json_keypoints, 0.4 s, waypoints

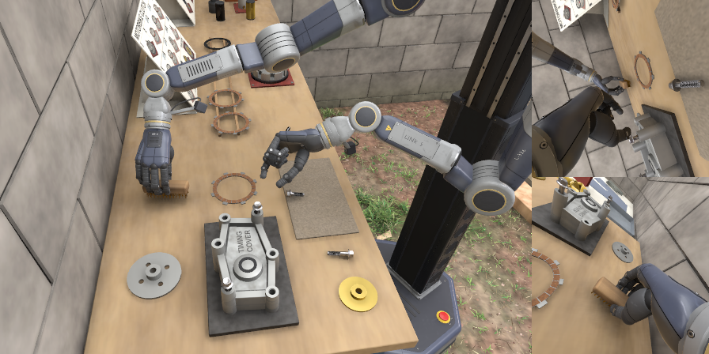R 660 -313 45, 8 11 -99, 56 82 13, 26, tips 15 25 124, 21 66 126, 4 65 126, -13 65 122, -27 60 108. L 471 -132 115, 83 26 -50, -29 96 2, 17, tips 16 -25 124, 15 -70 126, 6 -43 73, -10 -40 65, -21 -39 59. Base. Camera 850 390 718, -42 -60 -68, -83 56 1
{"right": {"points": [650.5, -326.3, 163.9, 646.7, -332.0, 41.9, 672.6, -294.4, 48.0], "thumb": [14.8, 24.7, 124.3], "index": [21.3, 66.2, 125.5], "middle": [3.8, 65.3, 125.6], "ring": [-12.9, 64.5, 121.5], "little": [-27.3, 59.8, 108.5]}, "left": {"points": [371.8, -163.4, 174.7, 465.8, -114.8, 115.2, 476.3, -150.0, 114.3], "thumb": [15.5, -24.8, 124.5], "index": [15.2, -69.5, 125.7], "middle": [6.4, -43.5, 73.3], "ring": [-9.6, -40.5, 64.8], "little": [-21.5, -39.0, 58.8]}, "base": [0.0, 0.0, 0.000]}

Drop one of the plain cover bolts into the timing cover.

{"right": {"points": [651.3, -325.9, 151.5, 651.2, -326.2, 30.5, 668.6, -300.9, 34.4], "thumb": [16.6, 54.5, 113.4], "index": [20.9, 48.7, 120.4], "middle": [4.9, 56.0, 121.8], "ring": [-12.1, 59.7, 119.8]}, "left": {"points": [355.0, -185.6, 192.9, 429.2, -143.2, 106.7, 438.2, -179.1, 104.7], "thumb": [15.6, -24.0, 124.7], "index": [15.1, -69.1, 125.7], "middle": [6.4, -43.6, 73.7], "ring": [-9.6, -40.1, 65.2], "little": [-21.4, -39.1, 59.0]}, "base": [-0.1, -0.1, 0.001]}
